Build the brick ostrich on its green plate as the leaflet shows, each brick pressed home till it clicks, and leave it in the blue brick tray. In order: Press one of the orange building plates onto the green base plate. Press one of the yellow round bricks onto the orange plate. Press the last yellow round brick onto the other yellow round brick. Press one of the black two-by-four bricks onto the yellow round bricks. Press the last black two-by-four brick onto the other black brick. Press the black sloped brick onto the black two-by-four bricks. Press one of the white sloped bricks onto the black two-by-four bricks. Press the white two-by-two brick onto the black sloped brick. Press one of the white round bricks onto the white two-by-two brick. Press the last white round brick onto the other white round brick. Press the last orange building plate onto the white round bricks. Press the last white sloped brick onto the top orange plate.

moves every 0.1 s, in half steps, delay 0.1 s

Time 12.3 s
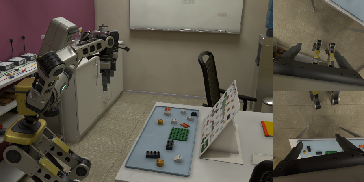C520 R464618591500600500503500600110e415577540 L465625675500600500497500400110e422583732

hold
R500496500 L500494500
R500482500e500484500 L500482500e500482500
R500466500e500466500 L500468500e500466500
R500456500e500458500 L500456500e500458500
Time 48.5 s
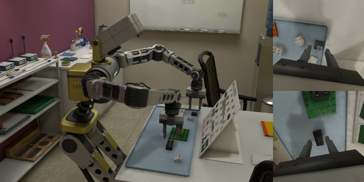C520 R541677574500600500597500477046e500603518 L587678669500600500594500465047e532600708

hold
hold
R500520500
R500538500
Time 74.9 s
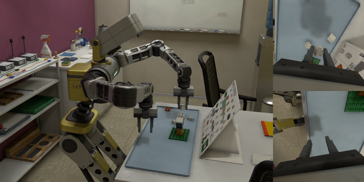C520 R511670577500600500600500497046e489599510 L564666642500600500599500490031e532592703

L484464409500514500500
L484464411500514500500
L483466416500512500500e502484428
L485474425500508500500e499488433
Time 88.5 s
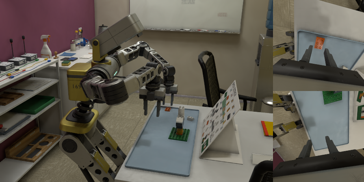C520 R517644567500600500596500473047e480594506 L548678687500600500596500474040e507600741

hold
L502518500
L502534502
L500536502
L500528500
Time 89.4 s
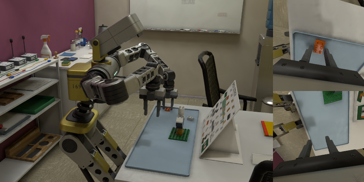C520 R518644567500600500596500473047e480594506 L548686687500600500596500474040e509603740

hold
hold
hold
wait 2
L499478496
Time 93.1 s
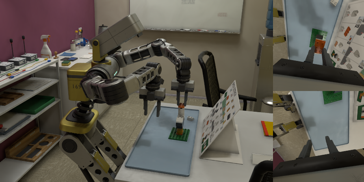C520 R518644567500600500596500473047e480594506 L558647608500600500596500473025e533585676

L500506500
hold
hold
L500508500
L500514500
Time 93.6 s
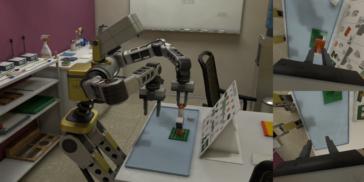C520 R517644567500600500596500473047e480594506 L558648608500600500596500473025e533586676

L500516498
L500518498
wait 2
L500508500
L498502500500502500522
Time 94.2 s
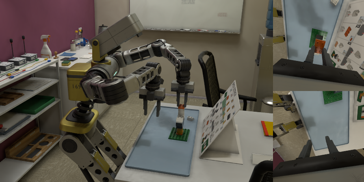C520 R517644568500600500596500473047e480594506 L558649608501600500596499473025e533586676

hold
hold
hold
L502494500500500500494
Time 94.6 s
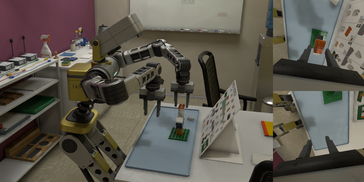C520 R518644567500600500596500473047e480594506 L557649608501600500596499472047e533586676

L502478500
L504464507500502500500
L515480536500512500500
L531506563500524500500
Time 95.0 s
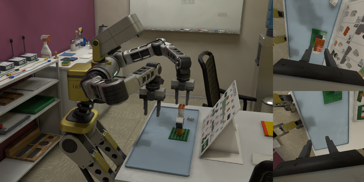C520 R518644567500600500596500473047e480594506 L558645609501600500596500471041e532584676

L535532574500532502500
L535546574500534502500
L535554575500530500500
L535554575500522500500
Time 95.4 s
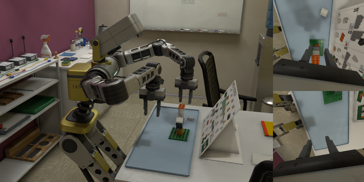C520 R518644567500600500596500473047e480594506 L565650624500600500587500451041e534589689

L535554574500512500500e497524547
L535554573
L532554569
L529556564
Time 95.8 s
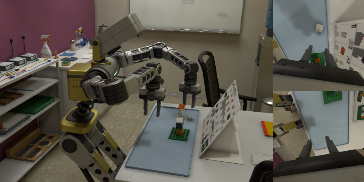C520 R518644567500600500596500473047e480594506 L573662640500600500581500442041e534595699

L522556549
L515550532
L509540513
L503528504
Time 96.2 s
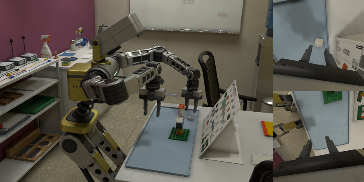C520 R518644567500600500596500473047e480594506 L578674651500600500582500442041e533602705

L500514500
hold
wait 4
L500498500
hold
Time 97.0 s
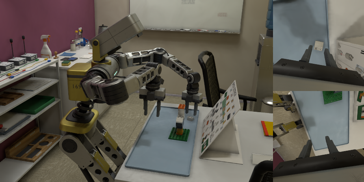C520 R518644567500600500596500473047e480594506 L579678652500600500582500442041e534604705

hold
hold
L500520500
L502538500
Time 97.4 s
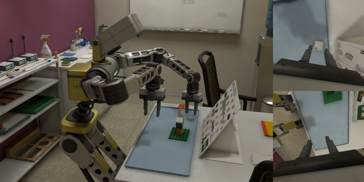C520 R518644567500600500596500473047e480594506 L579678652500600500582500442041e533604705

L502540500
L500532500
L500518500
hold
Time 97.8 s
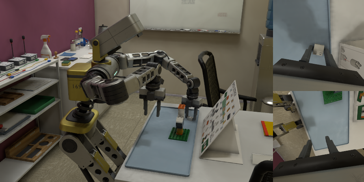C520 R518644567500600500596500473047e480594506 L579686652500600500582500442041e534608703

hold
L500498500500500500460
hold
L500500500
hold
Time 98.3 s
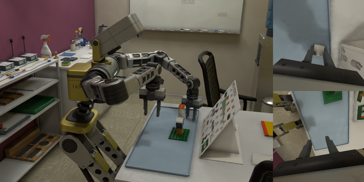C520 R518644567500600500596500473047e480594506 L579686652500600500582500442031e534608703

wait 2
L500478500
L500452500500498500500
L500426498500494500500
L497412496500492500500e493450505
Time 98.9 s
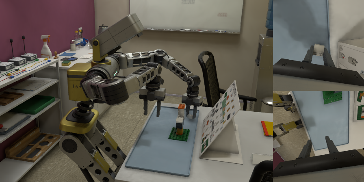C520 R518644567500600500596500473047e480594506 L579681652500600500582500443031e534606704

L493406485500490500500
L483412467500488500500
L472430442500486502500
L465446425500484502500
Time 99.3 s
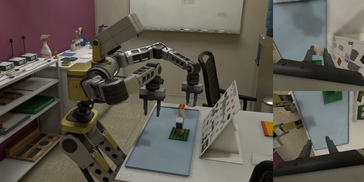C520 R518644567500600500596500473047e480594506 L577661648501600499586499449031e532595704

L462452420500484500500
L462450420500486500500
L462450420500486500500
L463452418500486500500e496466438
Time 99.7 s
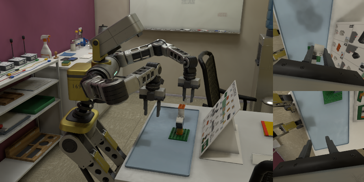C520 R517644567500600500596500473047e480594506 L569650631500600500592500460031e533589694

L463452420500486500500
L465458425500488500500
L472488440500492500500
L482518459500494500500
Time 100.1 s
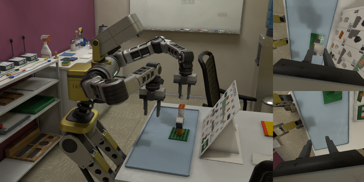C520 R517644567500600500596500473047e480594506 L560639613500600500595500469031e532582680

R500500500 L492530479498496500500
L497528495
L500520500
L500510502
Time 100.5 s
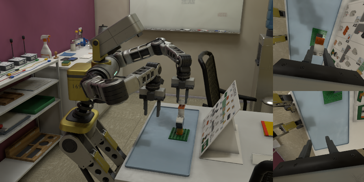C520 R517644567500600500596500473047e480594506 L557644608500600500596500472031e532584675

hold
hold
hold
L500504500
L500506500
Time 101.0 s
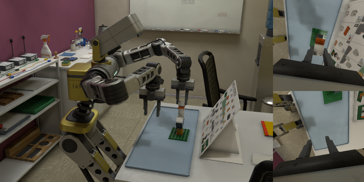C520 R517644567500600500596500473047e480594506 L558645608500600500596500472031e533585676

L500506502
L500506500
L500506500
L500506500
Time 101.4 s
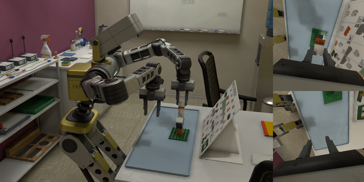C520 R517644567500600500596500473047e480594506 L558647608500600500596500472031e533585676

hold
hold
L500508500
L500514500
L500516500
